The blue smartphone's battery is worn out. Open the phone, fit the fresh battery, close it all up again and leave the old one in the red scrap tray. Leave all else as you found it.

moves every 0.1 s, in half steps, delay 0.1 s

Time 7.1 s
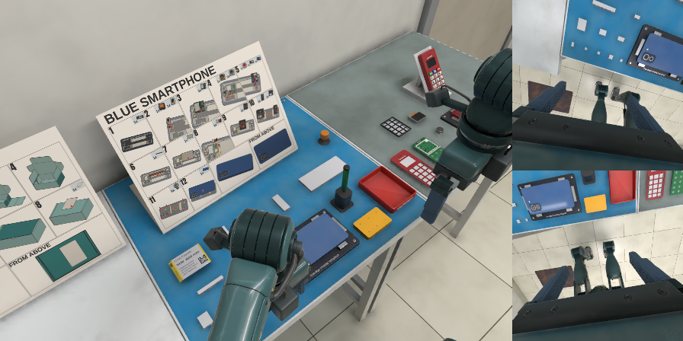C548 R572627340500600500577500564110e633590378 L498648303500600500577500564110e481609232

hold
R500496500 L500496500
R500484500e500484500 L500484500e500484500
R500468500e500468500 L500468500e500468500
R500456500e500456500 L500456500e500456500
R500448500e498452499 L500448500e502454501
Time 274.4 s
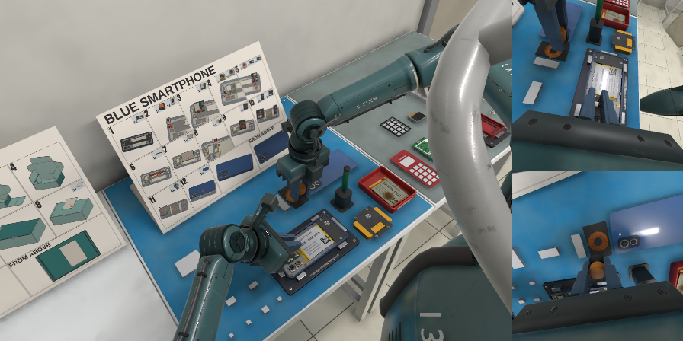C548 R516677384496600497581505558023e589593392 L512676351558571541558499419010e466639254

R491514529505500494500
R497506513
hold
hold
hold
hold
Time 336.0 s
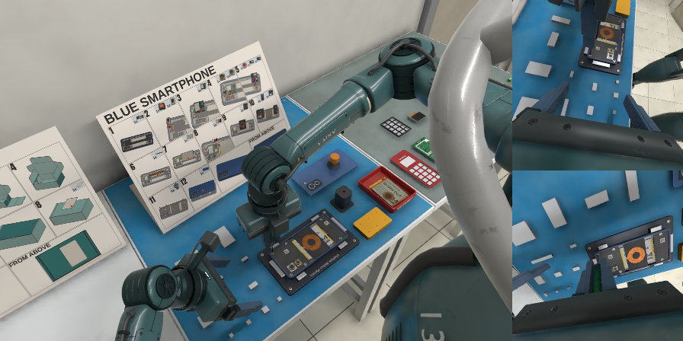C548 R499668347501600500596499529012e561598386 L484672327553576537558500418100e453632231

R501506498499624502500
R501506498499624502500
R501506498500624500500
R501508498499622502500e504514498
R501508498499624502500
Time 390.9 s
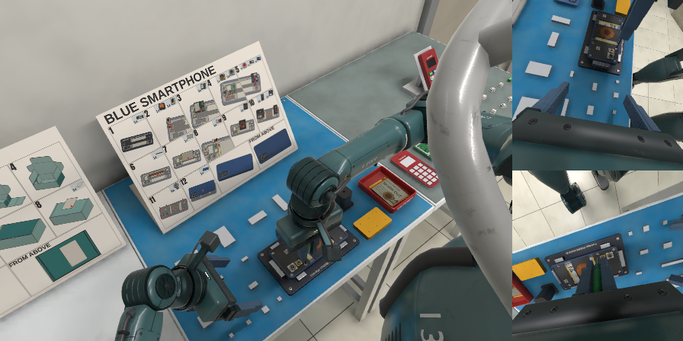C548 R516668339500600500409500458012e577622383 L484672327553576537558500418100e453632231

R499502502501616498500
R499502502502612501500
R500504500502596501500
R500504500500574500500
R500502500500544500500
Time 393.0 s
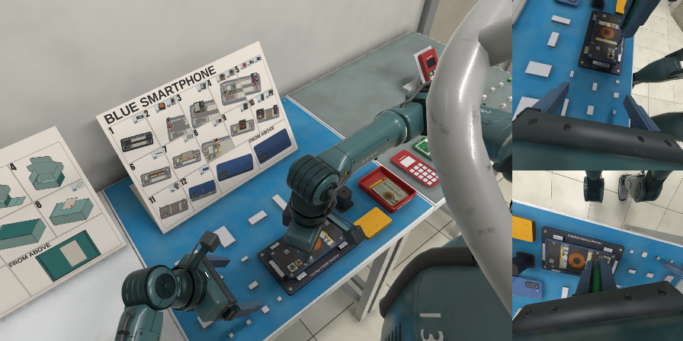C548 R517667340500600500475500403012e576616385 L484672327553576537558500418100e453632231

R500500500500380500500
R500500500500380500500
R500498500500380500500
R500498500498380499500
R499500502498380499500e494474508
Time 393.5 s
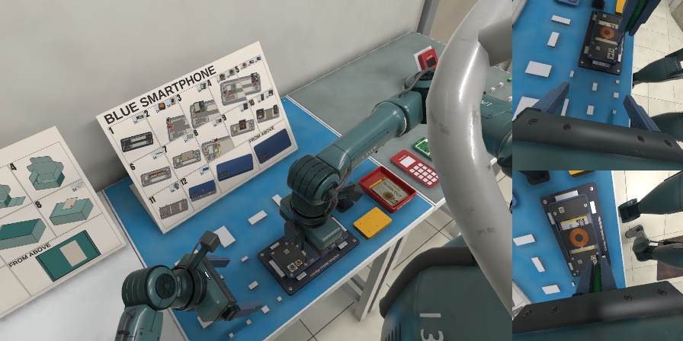C548 R517667340500600500567500426012e575612387 L484672327553576537558500418100e453632231

R499500502500380500500
R499500502500380500500
R500500500500380500500
R498500499500380500500
R501500498500380500500
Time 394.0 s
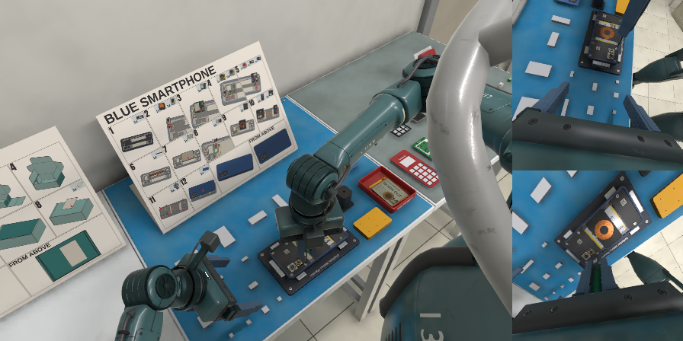C548 R516667340500600500597500525012e573606388 L484672327553576537558500418100e453632231

R500500500500380500500
R500500500500380500500
R498500499498380499500
R498500499500380500500e490476502
R500504500500388500500
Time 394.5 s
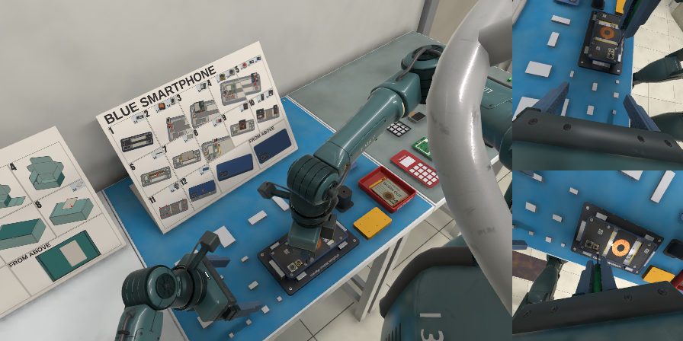C548 R516667340500600500522500597012e572602389 L484672327553576537558500418100e453632231

R500506500500428500500
R500510500
R500508500
R500504500500508500500
R500504500501546498500
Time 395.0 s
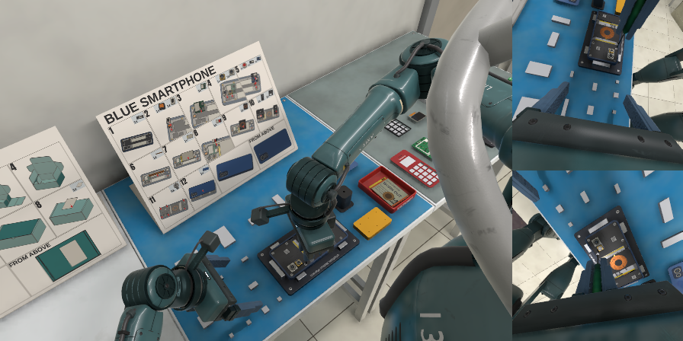C548 R516668340500600500470500595012e571599389 L484671327553576537558500418100e453632231

R500504500500588500500
R502502501500612500500
R502502501500618500500
R501504498500618500500
R501502498500616500500
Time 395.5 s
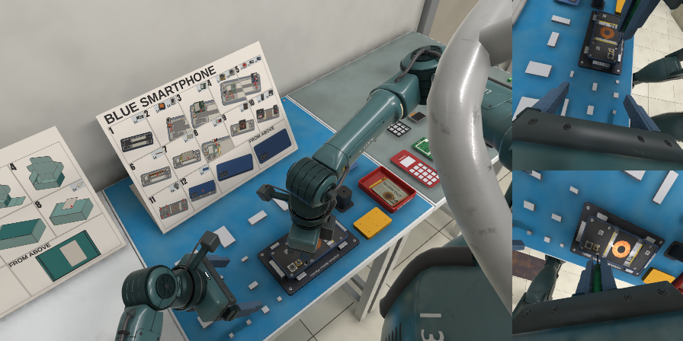C548 R516668340501600500550500587012e572604389 L484672327553576537558500418100e453632231

R501502498500616500500
R501502498500616500500
R500502500500616500500
R500502500499616502500
R502502501499616502500e508514496
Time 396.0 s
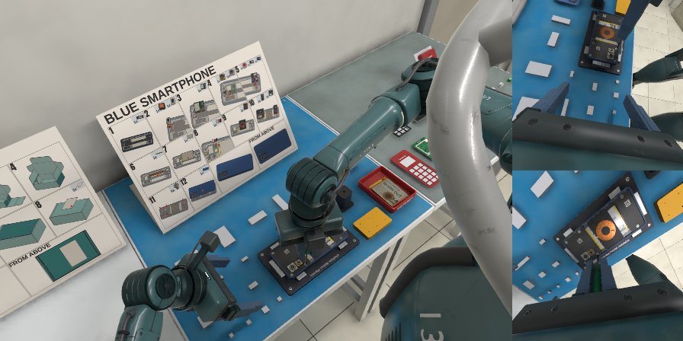C548 R516668340501600500600499500012e574610387 L484672327553576537558500418100e453632231

R503502500502616501500
R501502498500618500500
R500502500500618500500
R500504500500616500500
R500504500500616500500
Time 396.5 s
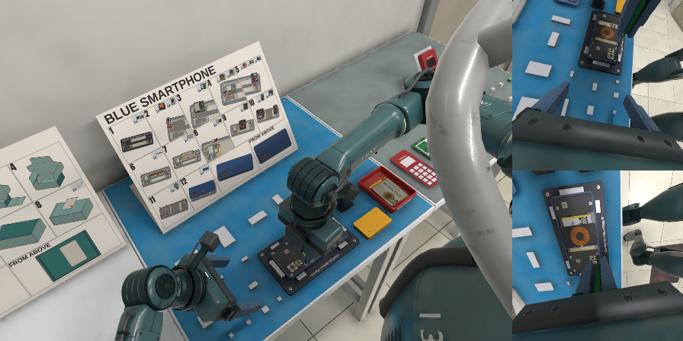C548 R517668340500600500550500413012e575614386 L484672327553576537558500418100e453632231

R500504500500616500500
R500504500500616500500
R500504500501616498500
R500502500501616498500
R500502500500616500500
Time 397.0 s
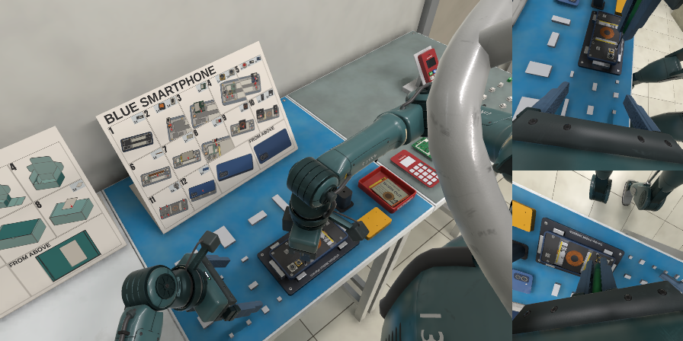C548 R516668339500600500451500413012e577621383 L484672327553576537558500418100e453632231

R500504500500618500500
R500504500500616500500
R500504500501616498500e503518490
R500504500500618500500e500504497
R500504500500614500500
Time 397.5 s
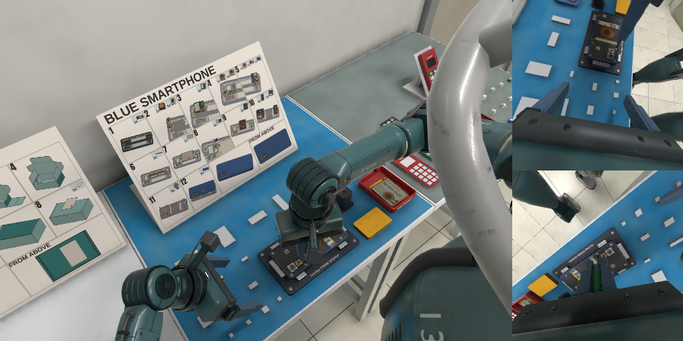C548 R516668339500600500401500489012e578626380 L484671327553576537558500418100e453632231

R502504501500598500500
R502504501500576500500
R502504501500544500500
hold
hold
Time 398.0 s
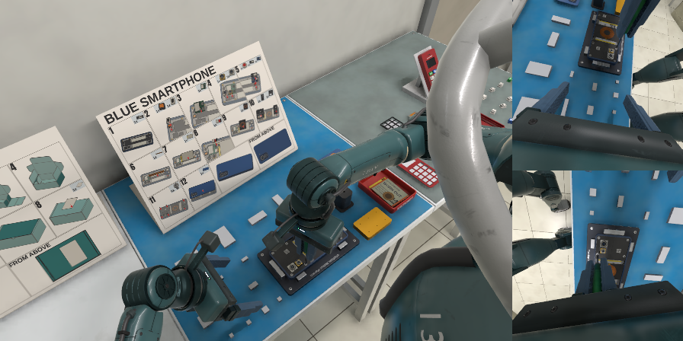C548 R516668340500600500420499560012e578629379 L484671327553576537558500418100e453632231

hold
R501496498
R503490500500494497500
R502490501498452499500
R500494500500408500500
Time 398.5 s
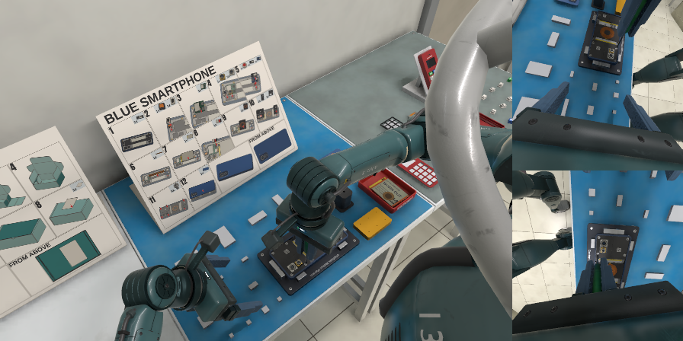C548 R516667339500600501420500560012e578629379 L484672327553576537558500418100e453632231

R500498500500384500500
R500500500500380500500e495466519
R500500500500380500500
R501500498500380500500
R501500498498378499500
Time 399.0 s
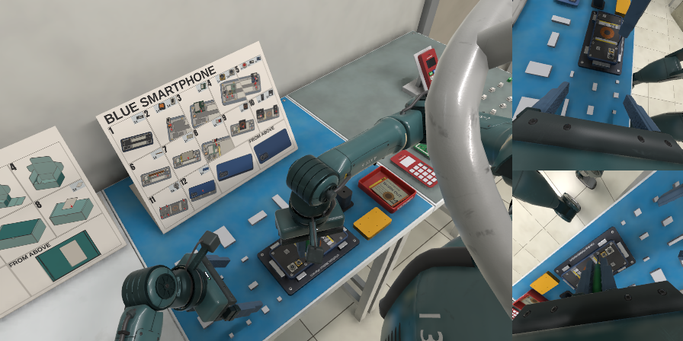C548 R516667339500600501405500468012e577621383 L484672327553576537558500418100e453633231

R502500501498378499500
R500498500500380500500
R500498500499380502500
R500500500500380500500
R502500501500380500500
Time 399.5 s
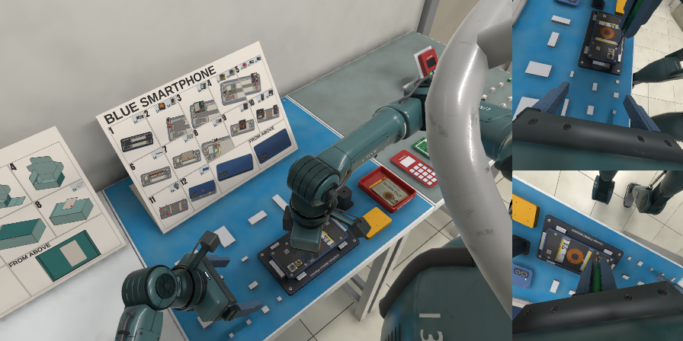C548 R517667339500600500486500401012e575615386 L484672327553576537558500418100e453633231

R500500500500380500500
R500500500498378499500
R500500500498380499500e494472508
R499500502500380500500
R499500502500380500500
